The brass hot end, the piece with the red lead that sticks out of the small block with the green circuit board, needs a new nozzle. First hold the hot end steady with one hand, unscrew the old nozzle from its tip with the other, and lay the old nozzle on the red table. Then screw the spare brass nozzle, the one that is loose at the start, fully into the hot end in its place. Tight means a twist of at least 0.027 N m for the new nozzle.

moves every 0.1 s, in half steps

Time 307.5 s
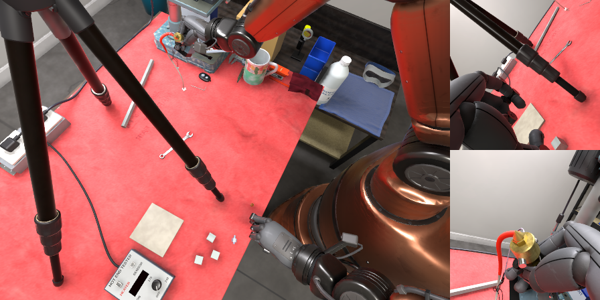C565 R479611374440580502458466584000t512546600i517532601m504527597r492537547e553526319 L529631260480597515575525438018t514482590i514439592m505464562r491466555e610543216

hold
hold
hold
hold
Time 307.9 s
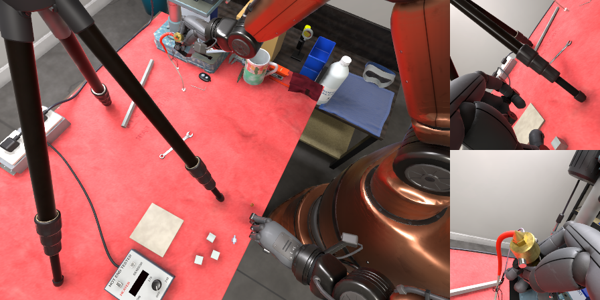C565 R479611374440580502458466584000t512546600i517532601m504527597r492537547e553526319 L529631260480597515575525438018t514482590i514439592m505464562r491466555e610543216

hold
hold
R502500501501502498500
R502516504504504498500
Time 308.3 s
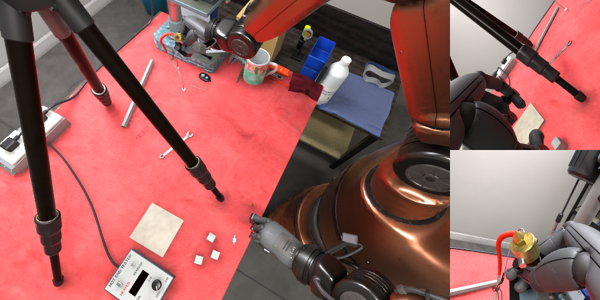C565 R479612375441580504458466584000t512546600i517532601m504527597r492537547e553526319 L529631260480597515575525438018t514482590i514439592m505464562r491466555e610543216

R502532507508506496500
R501546508512508494500
R501552508515508493500
R503554510518506493500
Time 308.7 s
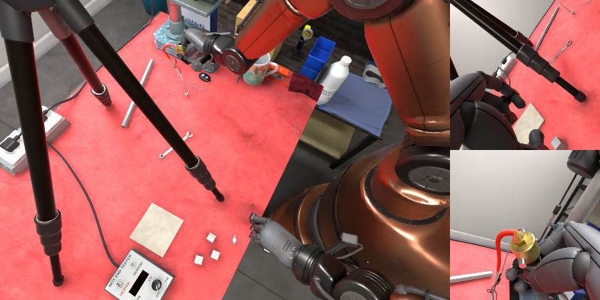C565 R479623377445582514461460583000t511546600i517532601m504527597r492537547e546532320 L529631260480597515575525438018t514482590i514439592m505464562r491466555e610543216

R503554510520506493500
R502550507520506493500
R501546506519504491500
R501536506516504492500
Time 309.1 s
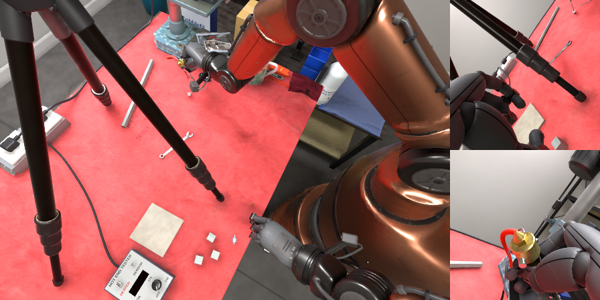C565 R479634379451582528461450578000t511546600i517532601m504527596r492537547e538542320 L529631260480597515575525438018t514482590i514439592m505464562r491466555e610543216

R499528504512502494500t506525482i495490494
R500516503
R502504501503500500500i495489493
R503498500t506523483
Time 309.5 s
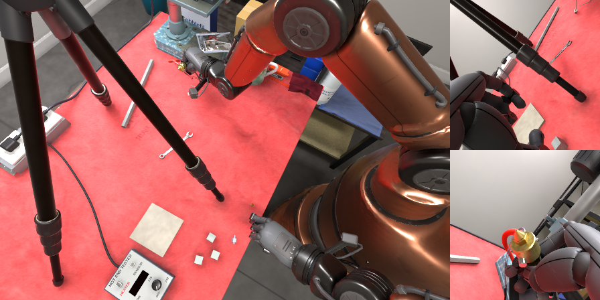C565 R480637380452582532461448576000t512547599i518534603m504528597r492537547e535546320 L529631260480597515575525438018t514482590i514439592m505464562r491466555e610543216

hold
hold
hold
hold
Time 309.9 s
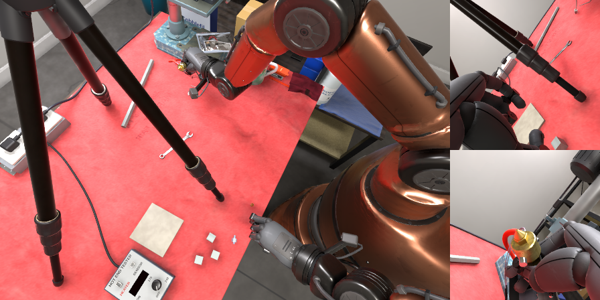C565 R480637380452582532461448576000t512548599i518534602m504528597r492537547e535546320 L529631260480597515575525438018t514482590i514439592m505464562r491466555e610543216

hold
hold
hold
hold
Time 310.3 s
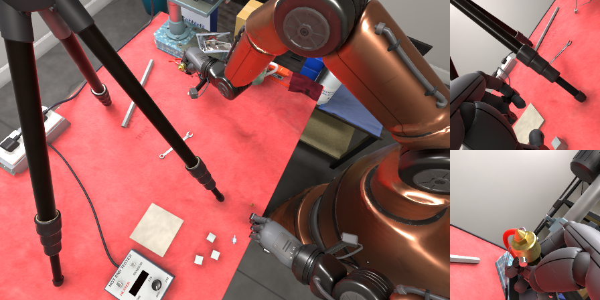C565 R480637380452582532461448576000t512548599i518534602m504528597r492537547e535546320 L529631260480597515575525438018t514482590i514439592m505464562r491466555e610543216

hold
hold
hold
hold
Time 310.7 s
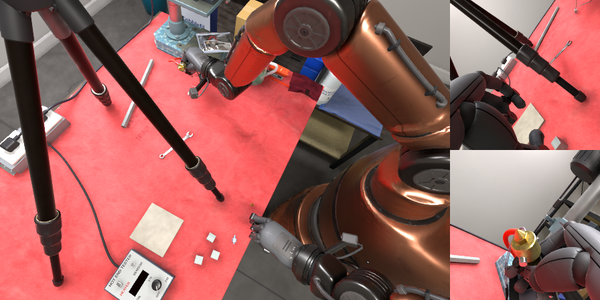C565 R480637380452582532461448576000t512548599i518534602m504528597r492537547e535546320 L529631260480597515575525438018t514482590i514439592m505464562r491466555e610543216

hold
hold
hold
hold
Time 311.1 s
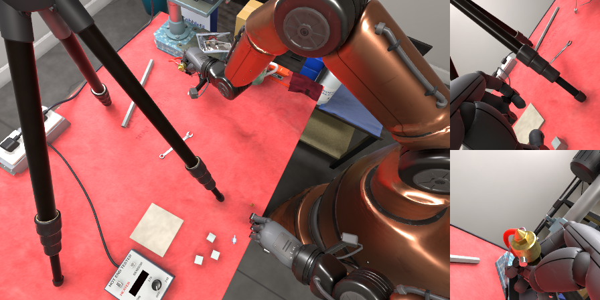C565 R480637380452582532461448576000t512548599i518534602m504528597r492537547e535546320 L529631260480597515575525438018t514482590i514439592m505464562r491466555e610543216

hold
hold
hold
hold
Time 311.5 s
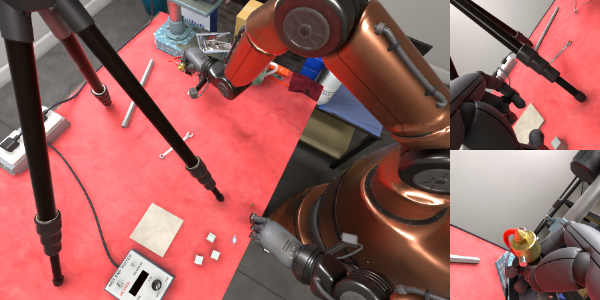C565 R480637380452582532461448576000t512548599i518534602m504528597r492537547e535546320 L529631260480597515575525438018t514482590i514439592m505464562r491466555e610543216

hold
hold
hold
hold
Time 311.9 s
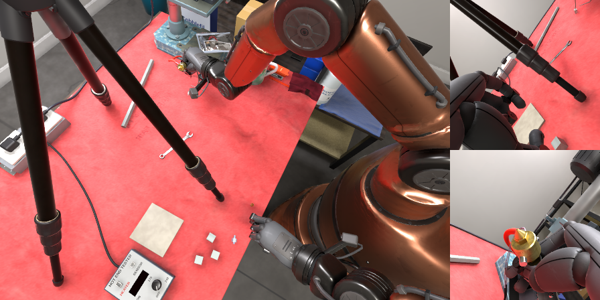C565 R480637380452582532461448576000t512548599i518534602m504528597r492537547e535546320 L529631260480597515575525438018t514482590i514439592m505464562r491466555e610543216

hold
hold
hold
hold
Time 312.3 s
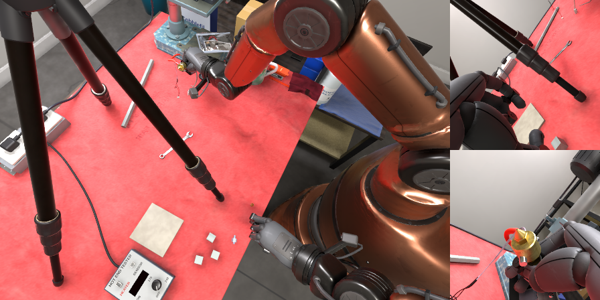C565 R480637380452582532461448576000t512548599i518534602m504528597r492537547e535546320 L529631260480597515575525438018t514482590i514439592m505464562r491466555e610543216

hold
hold
hold
hold
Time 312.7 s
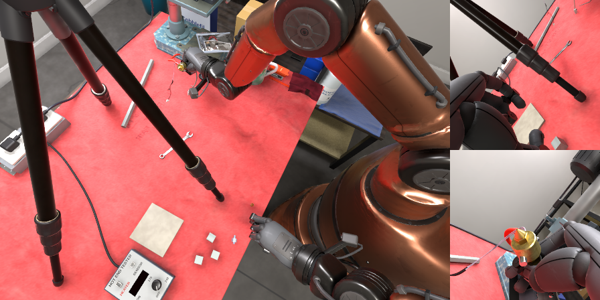C565 R480637380452582532461448576000t512548599i518534602m504528597r492537547e535546320 L529631260480597515575525438018t514482590i514439592m505464562r491466555e610543216

hold
hold
hold
hold
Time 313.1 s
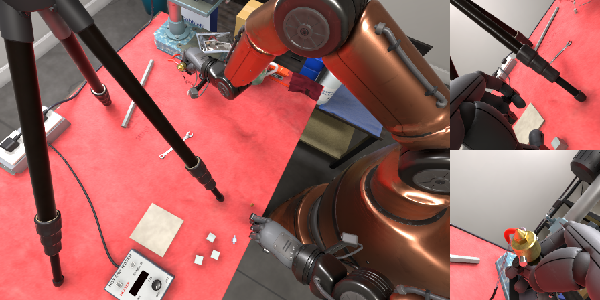C565 R480637380452582532461448576000t512548599i518534602m504528597r492537547e535546320 L529631260480597515575525438018t514482590i514439592m505464562r491466555e610543216

hold
hold
hold
hold
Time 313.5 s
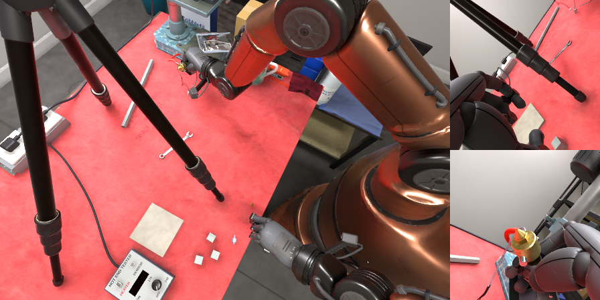C565 R480637380452582532461448576000t512548599i518534602m504528597r492537547e535546320 L529631260480597515575525438018t514482590i514439592m505464562r491466555e610543216

hold
hold
hold
hold
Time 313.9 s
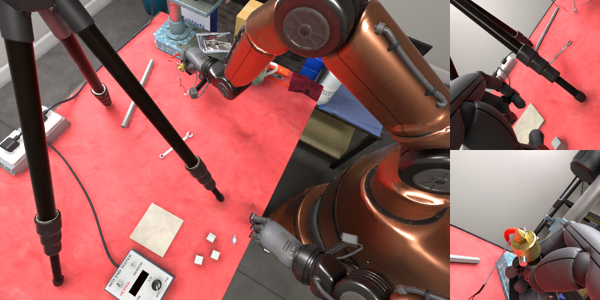C565 R480637380452582532461448576000t512548599i518534602m504528597r492537547e535546320 L529631260480597515575525438018t514482590i514439592m505464562r491466555e610543216

hold
hold
hold
hold
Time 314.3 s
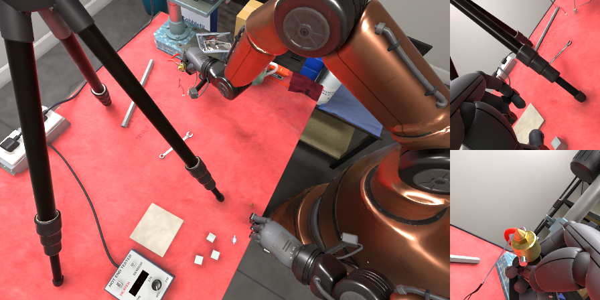C565 R480637380452582532461448576000t512548599i518534602m504528597r492537547e535546320 L529631260480597515575525438018t514482590i514439592m505464562r491466555e610543216

hold
hold
hold
hold
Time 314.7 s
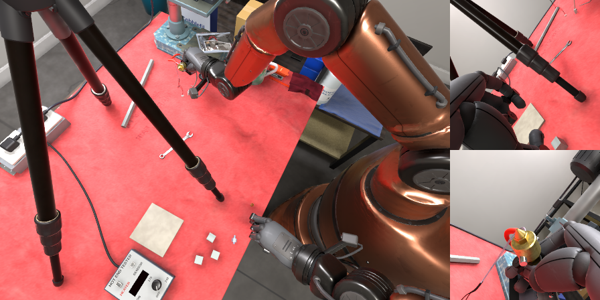C565 R480637380452582532461448576000t512548599i518534602m504528597r492537547e535546320 L529631260480597515575525438018t514482590i514439592m505464562r491466555e610543216

hold
hold
hold
R483494485501500498500
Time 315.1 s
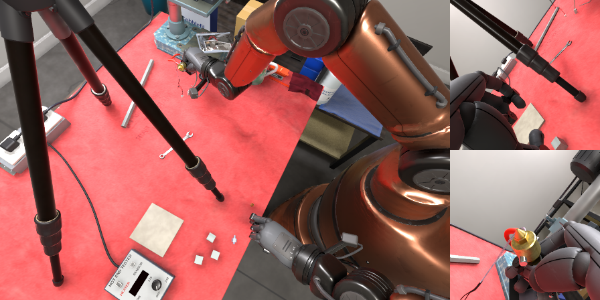C565 R479637380453582532461448576000t512548599i518534602m504528597r492537547e535546320 L529631260480597515575525438018t514482590i514439592m505464562r491466555e610543216

R464490471504498498500
R452488460507496498500e490500480
R447488457507496498500
R444490454507496498500
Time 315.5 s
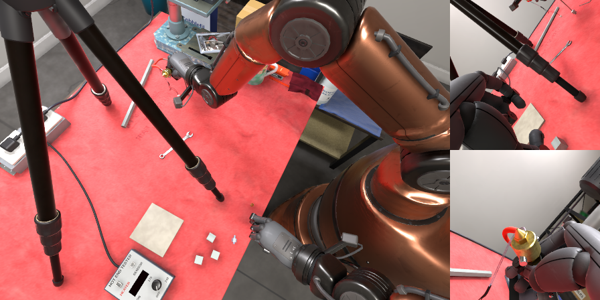C565 R468635371453581534458445572000t512548599i518534602m504528597r492537547e533546315 L529631260480597515575525438018t514482590i514439592m505464562r491466555e610543216

R445498457508496496500
R453520466511498495500
R466546478512498494500
R478562489512498494500
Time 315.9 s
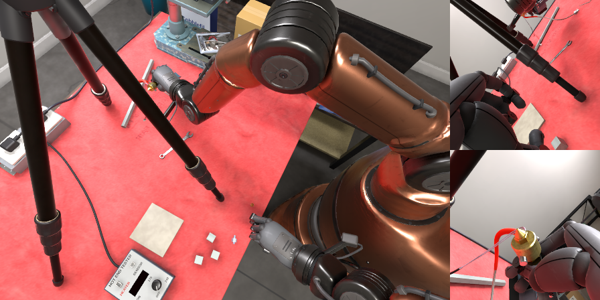C565 R459642365456580540454442567000t512548599i518534602m504527597r492537547e527553310 L529631260480597515575525438018t514482590i514439592m505464562r491466555e610543216

R488568496514500495500
R492568497512500497500
R494564498510500497500
R496558499507500498500
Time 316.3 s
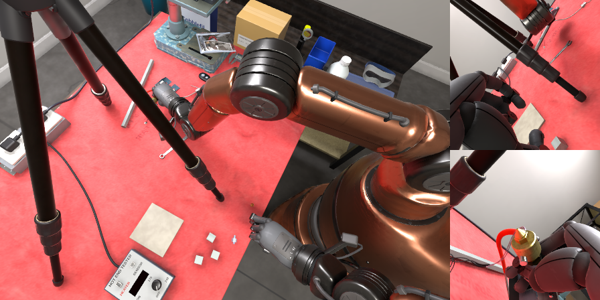C565 R457657364458578546453438562000t512548599i518534602m504527597r492537547e522569308 L529631260480597515575525438018t514482590i514439592m505464562r491466555e610543216

R498548499505500496500
R500538497505500496500
R500528497
R498514499
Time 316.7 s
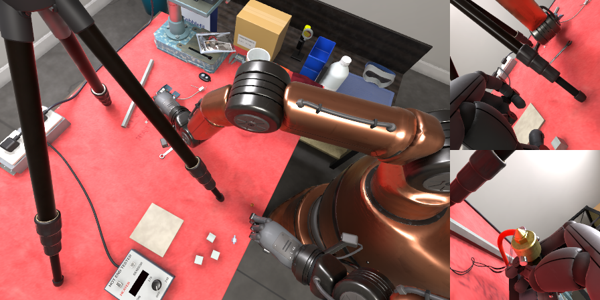C565 R457664364460578549452437561000t512548599i518534602m504527597r492537547e520578308 L529631260480597515575525438018t514482590i514439592m505464562r491466555e610543216

hold
hold
hold
R501498498
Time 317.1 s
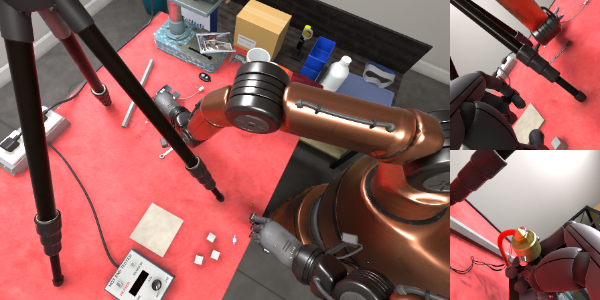C565 R457665364460578548452437561000t512548599i518534602m504527597r492537547e520579308 L529631260480597515575525438018t514482590i514439592m505464562r491466555e610543216

hold
hold
hold
hold
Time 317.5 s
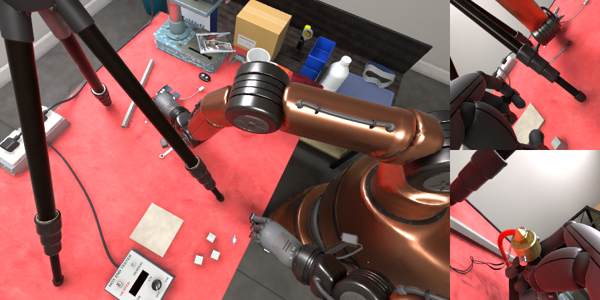C565 R457665364460578548452437561000t512548599i518534602m504527597r492537547e520579308 L529631260481597515575525438018t514482590i514439592m505464562r491466555e610543216

hold
hold
hold
hold
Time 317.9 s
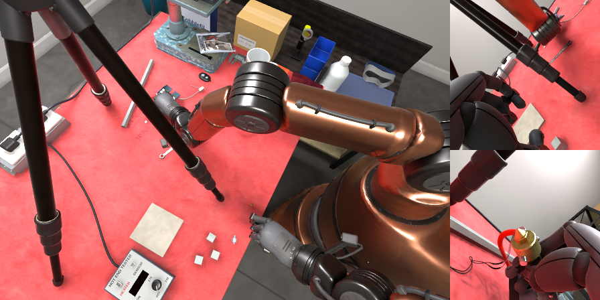C565 R457665364460578548452437561000t512548599i518534602m504527597r492537547e520579308 L529631260480597515575525438018t514482590i514439592m505464562r491466555e610543216

hold
hold
hold
hold
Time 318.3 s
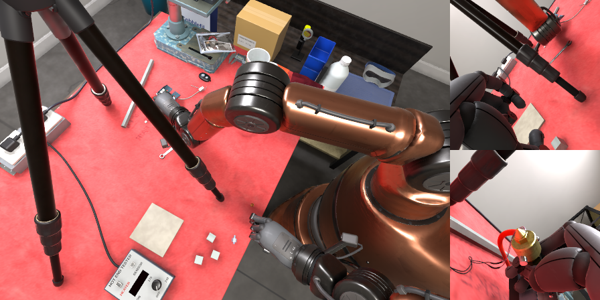C565 R457665364460578548452437561000t512548599i518533602m504527597r492537547e520579308 L529631260480597515575525438018t514482590i514439592m505464562r491466555e610543216

hold
hold
hold
hold
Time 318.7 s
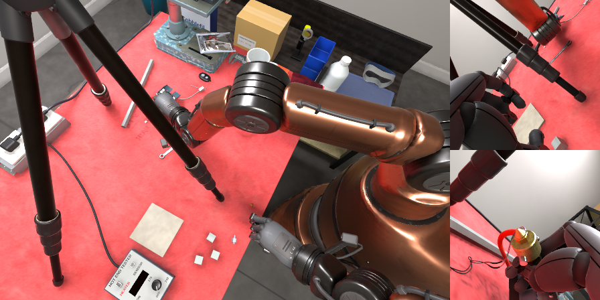C565 R457665364460578548452437561000t512548599i518533602m504527597r492537547e520579308 L529631260481597515575525438018t514482590i514439592m505464562r491466555e610543216

hold
hold
hold
hold
R502508497507498498500
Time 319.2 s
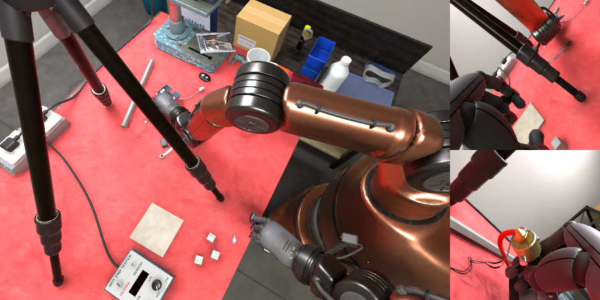C565 R457665364460577549451437560000t512548599i518533602m504527597r492537547e520579308 L529631260480597515575525438018t514482590i514439592m505464562r491466555e610543216

R500518493514498495500
R500522490515498493500
R500522493515498493500
R501516496514498495500
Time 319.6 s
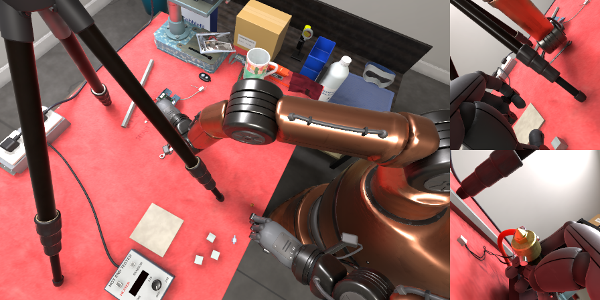C565 R456670363462573557447433552000t512548599i518533602m504527597r492537547e520586305 L529631260480597515575525438018t514482590i514439592m505464562r491466555e610543216

R501510496511500495500
hold
R501506498
hold
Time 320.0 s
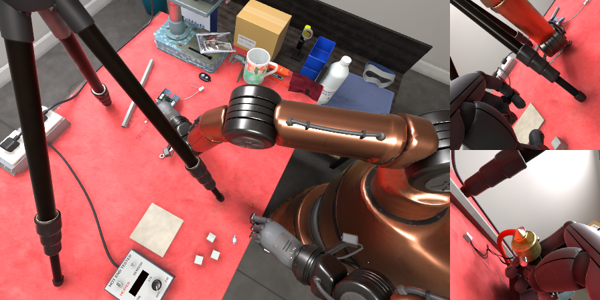C565 R456670362463572559446432550000t512548599i518534602m504528597r492537547e519588304 L529631260480597515575525438018t514482590i514439592m505464562r491466555e610543216

hold
Rt503512493i497494497m500499499
Rt500499500i500499500m500499500
Rt500498500i500501500m500502500
R502506501t500497500i499502500m500505501
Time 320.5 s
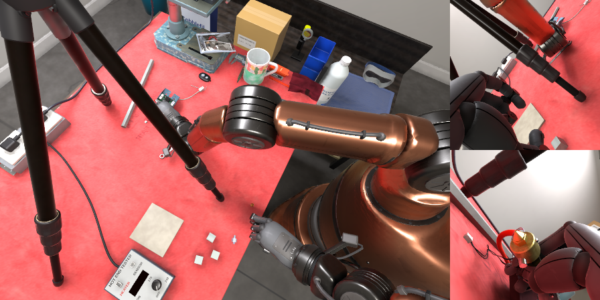C565 R456670362463572559446432549000t512546600i520536603m504528597r492537547e519588304 L529631260480597515575525438018t514482590i514439592m505464562r491466555e610543216

Rt500488502i499511500m501516504r500500502
Rt500477503i500521500m502521507r500498505
Rt500476504i501523500m503520508
Rt500479506i503518503m502523510r500496507
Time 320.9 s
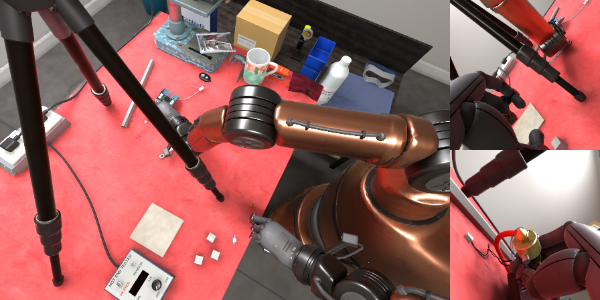C565 R456670362464572559446432550000t512543597i519543601m504535595r492536551e519588304 L529631260480597515575525438018t514482590i514439592m505464562r491466555e610543216

Rt500479507i502513505m500521510r500498506
Rm499515505r500498507
Rt500497501i500499501m499506502r500500503
Rm500504501r500500499
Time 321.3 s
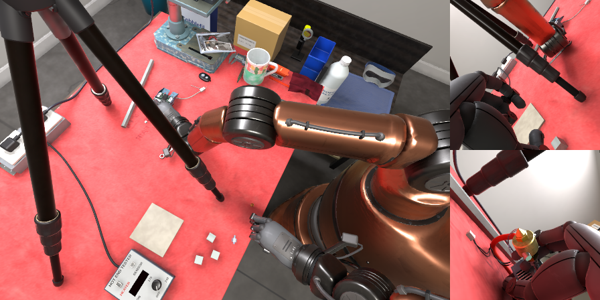C565 R456671362464572559446432550020t512524604i521557606m504556605r492533558e519589304 L529631260480597515575525438018t514482590i514439592m505464562r491466555e610543216

Ri499499500m501501501
Rm501500500
Rt500498501m501498500
R499498502t500488501i500508500m500506500
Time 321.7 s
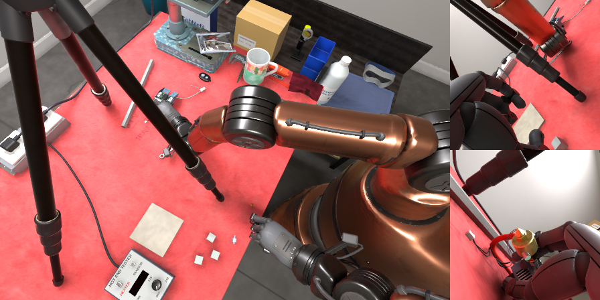C565 R457671362464572559446432550020t513524604i520556606m505557606r492533556e519589304 L529631260480597515575525438018t514482590i514439592m505464562r491466555e610543216

R496492505t500487501m500507500
R492490507t500486500
R492490507t500488500
R499486502t501490499e501486506
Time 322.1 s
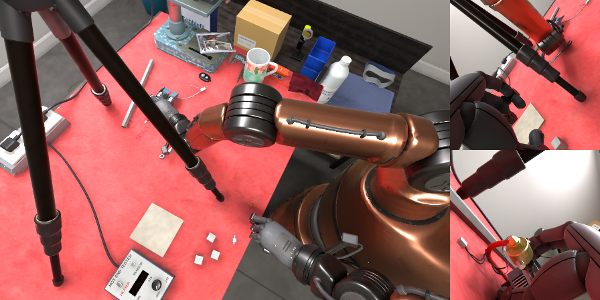C565 R455669363464572559446432550037t512514605i520564606m505563606r492533556e519587304 L529631260480597515575525438018t514482590i514439592m505464562r491466555e610543216

R508476489e498470499
R519464477t501500500e499454492
R528454471499500504500t500506501
R543450479494500508500
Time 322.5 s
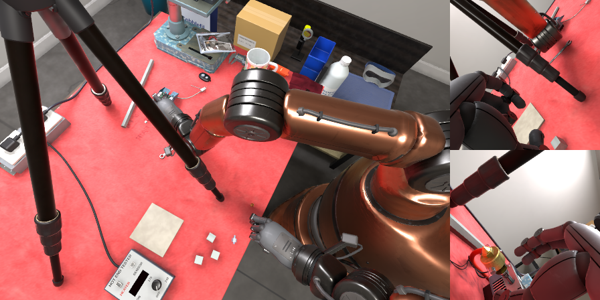C565 R459662359463572559447432550042t513510604i520564606m505564606r492533556e519578303 L529631260481597515575525438018t514482590i514439592m505464562r491466555e610543216

R558446495489498515500t499505500
R564450507489498519500
R565452510487500521500
R560456509489500519500t500501500
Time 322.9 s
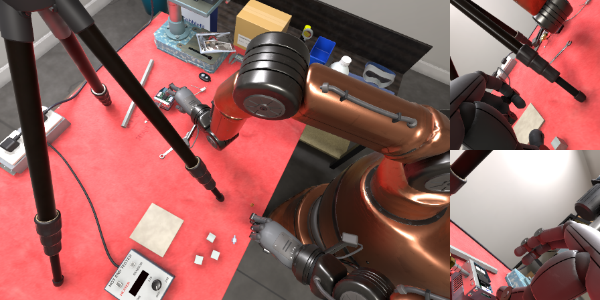C565 R474650359451571551457430556037t512514604i520564606m505564606r492533556e522565306 L529631260481597515575525438018t514482590i514439592m505464562r491466555e610543216

R554460507489498515500
R547466507491498513500
R540472507493500512500
R526482504497500508500
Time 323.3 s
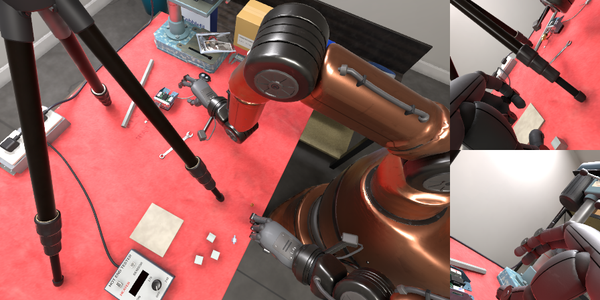C565 R483643360444569547463429560036t513515605i520564606m505564606r492533556e526557309 L529631260480597515575525438018t514482590i514439592m505464562r491466555e610543216

R510490503498500503500
hold
R500500500
hold
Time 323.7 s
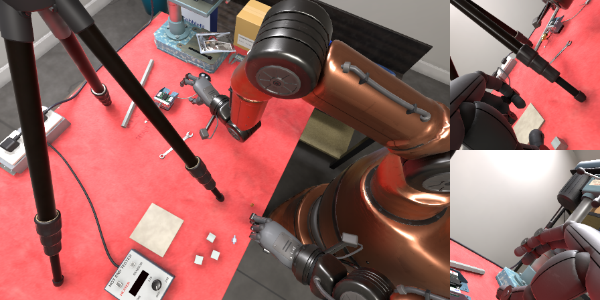C565 R484642361444569546464429561036t513515605i520564606m505564606r492533556e526556310 L529631260480597515575525438018t514482590i514439592m505464562r491466555e610543216

hold
hold
hold
hold
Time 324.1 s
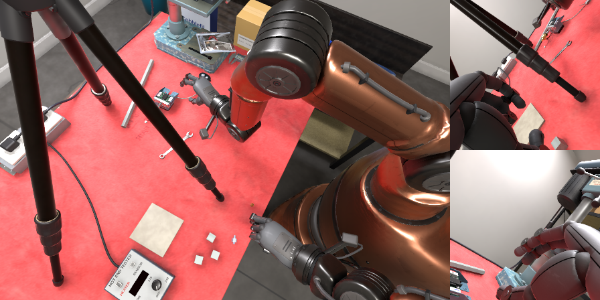C565 R484642361444569546464429561036t513515605i520564606m505564606r492533556e526556309 L529631260480597515575525438018t514482590i514439592m505464562r491466555e610543216

hold
hold
hold
hold
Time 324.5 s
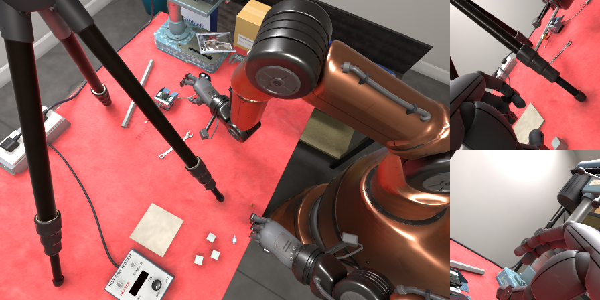C565 R484642361444569546464429561036t513515605i520564606m505564606r492533556e526556309 L529631260480597515575525438018t514482590i514439592m505464562r491466555e610543216

done
